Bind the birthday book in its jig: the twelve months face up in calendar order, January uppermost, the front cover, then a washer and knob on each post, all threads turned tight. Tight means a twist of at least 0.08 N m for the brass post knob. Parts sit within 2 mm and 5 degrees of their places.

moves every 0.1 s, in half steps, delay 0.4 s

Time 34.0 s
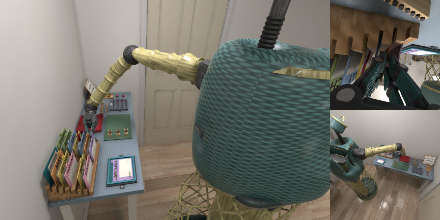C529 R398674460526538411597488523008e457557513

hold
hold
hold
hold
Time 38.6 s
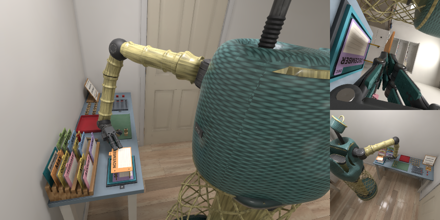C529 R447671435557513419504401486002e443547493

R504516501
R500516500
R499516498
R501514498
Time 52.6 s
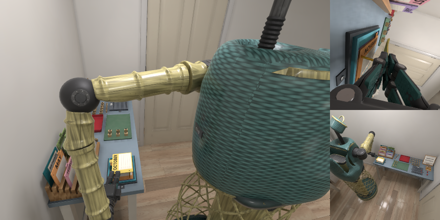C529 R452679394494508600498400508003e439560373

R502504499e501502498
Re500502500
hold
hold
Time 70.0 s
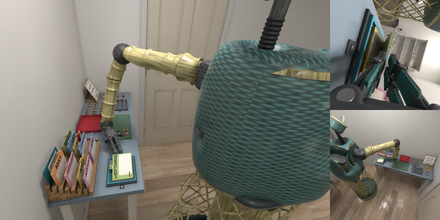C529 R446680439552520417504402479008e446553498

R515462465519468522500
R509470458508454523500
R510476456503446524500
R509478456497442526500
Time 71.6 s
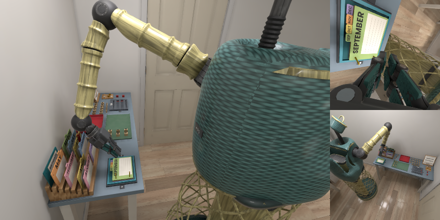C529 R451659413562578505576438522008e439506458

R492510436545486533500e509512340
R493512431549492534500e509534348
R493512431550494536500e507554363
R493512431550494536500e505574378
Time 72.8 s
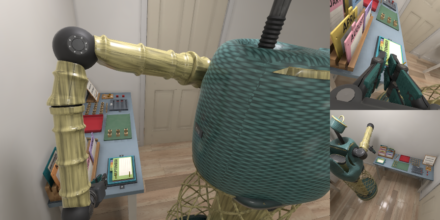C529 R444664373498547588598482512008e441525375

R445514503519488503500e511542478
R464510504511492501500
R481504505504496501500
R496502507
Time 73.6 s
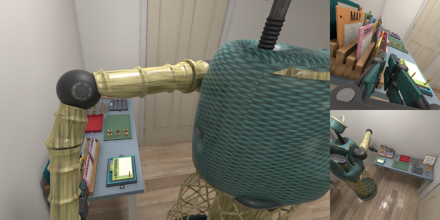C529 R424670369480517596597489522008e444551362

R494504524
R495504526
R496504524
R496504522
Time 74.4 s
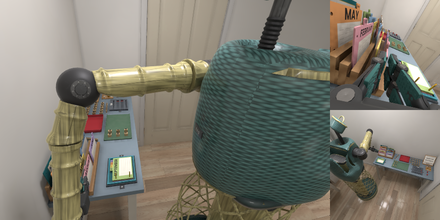C529 R423671376480517596597489522008e443550365

hold
R500498500500500500492
hold
R501500498
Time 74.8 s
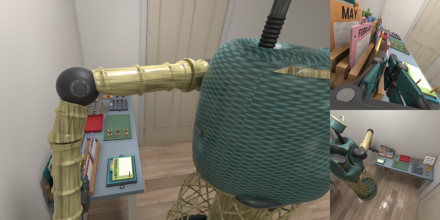C529 R422672378480517596597489522008e442550367

hold
hold
hold
R498486501
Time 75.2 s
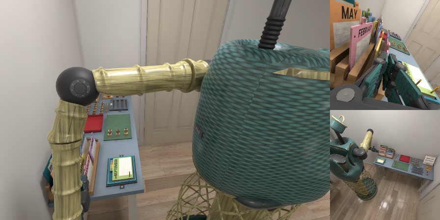C529 R422672378480517596597489522003e442550367

R498470499
R495444497e498450509
R491422498e499430513
R489408499e504416513
R491404496e508416512
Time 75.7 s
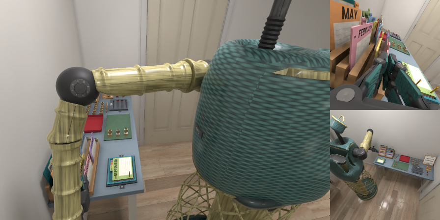C529 R422671378480517596597489522003e442549367

R491404496e510418514
R491410498503500495500e511424516
R499436504505500482500e505448519
R508464508508500469500e498474521
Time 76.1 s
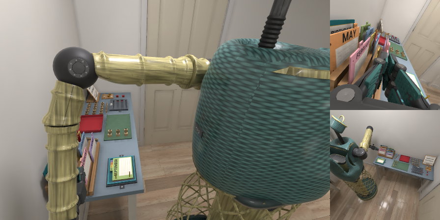C529 R420655377479518596597489523003e442535369

R520496513510498456500e488506522
R528522517513498442500e481528522
R531536521513498434500e479542520
R533538520512498432500e490536501
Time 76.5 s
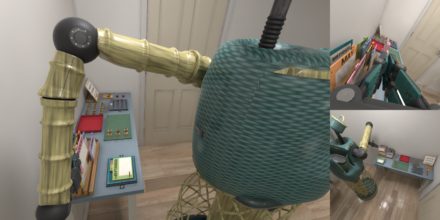C529 R419637377480518596596483523003e444519373

R533540520513498434500e498532486
R534538518515496434500e493540496
R535538519513496434500e483548515
R534540524511498437500e492544500
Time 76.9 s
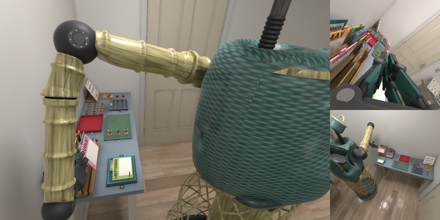C529 R424640381486516598580444521003e441522378

R538544523510500447500e504542476
R542548517509500458500e503544481
R546554516506498469500e495556497
R549562519503500481500
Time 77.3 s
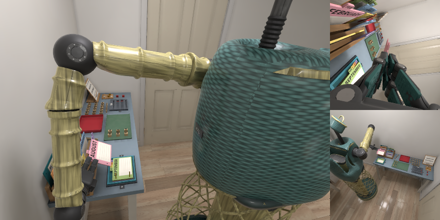C529 R432648385491512599542410515003e439531377

R550564523502500485500
R549562520503500487500
R539554514502500491500
R525546509501500496500e499550504
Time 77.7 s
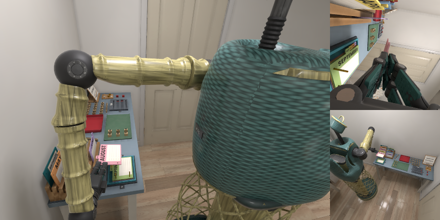C529 R441659389494508600510401508003e439542374

R512534505
R503522503
R502510499
hold
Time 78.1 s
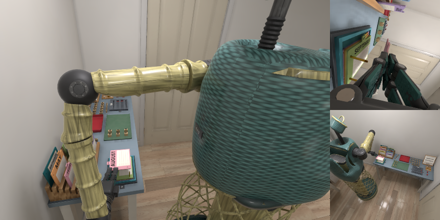C529 R451673394494506600500400506003e439555373

hold
hold
hold
hold
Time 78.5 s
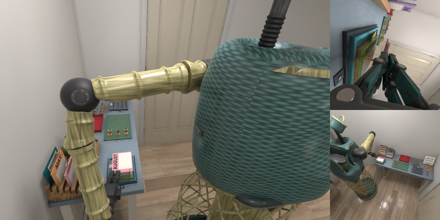C529 R452678394495506600499400506003e439561374

R500500500
R498504501
R499508502499500498500
R501510502
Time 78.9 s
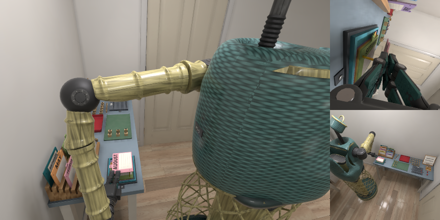C529 R452678394494506600499400506003e439561374

R500512500
R500512500
R500510500
R500506500
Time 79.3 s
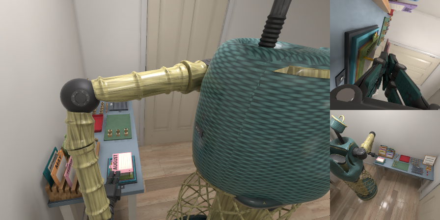C529 R452679395495507600499400506003e439562374

hold
hold
R500504500
R500512500
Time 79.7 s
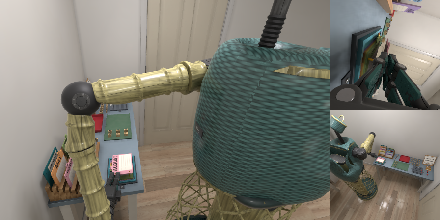C529 R452682395494507600498400507003e439564374

R500518500
R500522500
R500516500
R502510499500500500510
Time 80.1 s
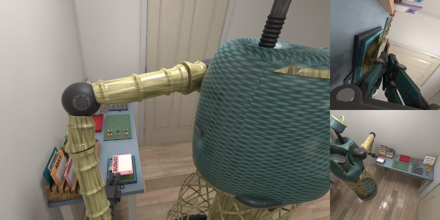C529 R452683395494507600498400507003e439565373

R500502500500500500503
R500498500
hold
hold
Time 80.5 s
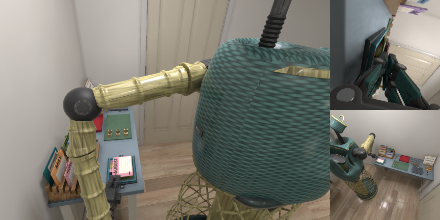C529 R452687395495507600498400506003e440568373

hold
hold
hold
R500498494e497502505
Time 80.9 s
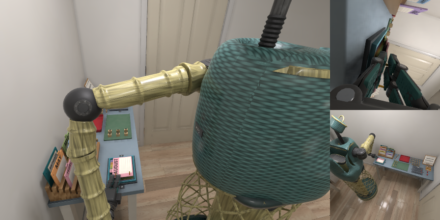C529 R452686395495506600498400506007e440569373

R502498485
R503492472498502501500
R502482464494506500500
R503456474481516499500
R502432493470528498500e461398575
R499428519465536501500
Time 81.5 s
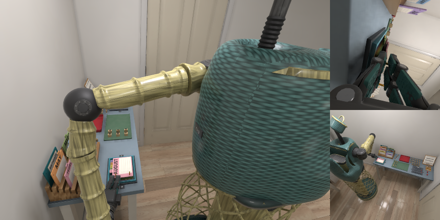C529 R452686392495507600498400507008e440569373

R499440540464542506500
R496456553466548512500
R495470564467552515500e474428665
R494476568469552517500e485436675
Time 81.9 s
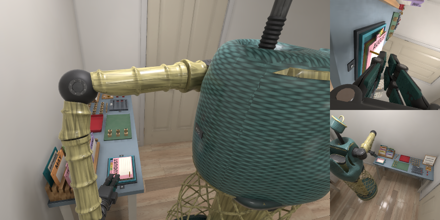C529 R453676388509523597500403523008e436556379

R495476570469550517500e499438675
R495476570469550515500e516420645
R495476570469552515500e529402612
R490476569469550515500e538402597
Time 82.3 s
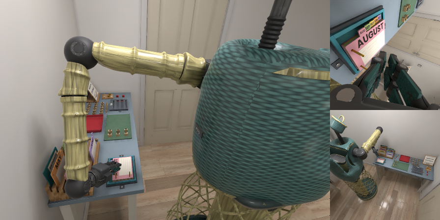C529 R452667400537548580521412543008e429536410

R486478568468546513500e543410594
R482484569466542512500e546434604
R476488571465538510500e547456618
R472492572464534506500e547476624
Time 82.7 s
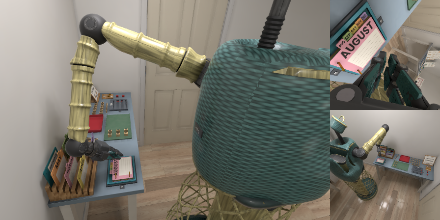C529 R451662416554569548548427549008e431519440

R467494569464530506500e549494621
R465498568464524504500e547514618
R461502569463520502500e548526613
R459504570463520500500e543536600
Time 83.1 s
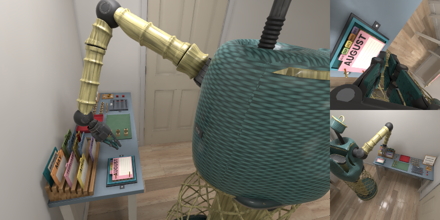C529 R446659431558581511569445547008e441504464

R459504570461518501500e546550604
R457506570461516501500
R457506570461516501500
R457506568463516500500
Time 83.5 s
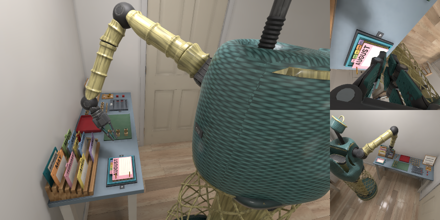C529 R438659447555580478578460547008e452505490

R453506563463518500500
R450504551467516501500
R449502541471516500500
R446502523475514501500
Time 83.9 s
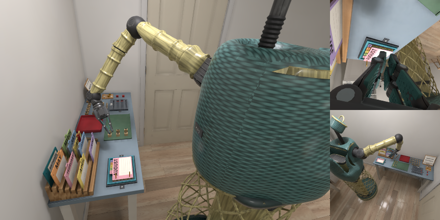C529 R429660462550569448584474547008e463519513

R443504510479514500500
R438502494485514498500
R435500483489512499500
R434500473491512498500
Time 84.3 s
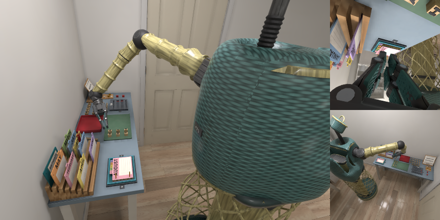C529 R417661474542554427590485541008e470536525

R432500465493510498500
R432502463495510497500
R430502464495512497500
R435504468495512497500
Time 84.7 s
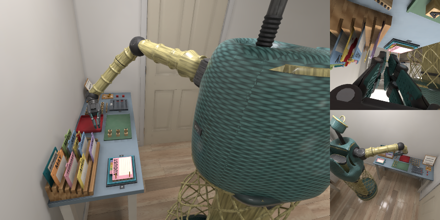C529 R403662474536545418593489534008e466545522

R441502473495510497500
R452502478496508499500
R469504486496506499500
R484504494
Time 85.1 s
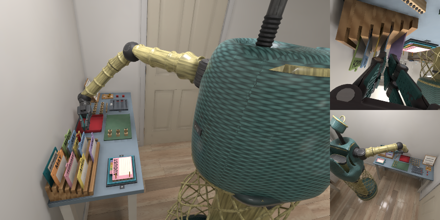C529 R388662467530540414595488528008e458552513

hold
hold
hold
hold
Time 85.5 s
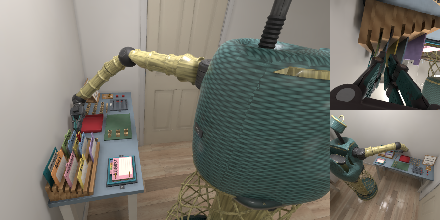C529 R379662463526537411596488523008e453559507

hold
R503496495
R503496495
hold
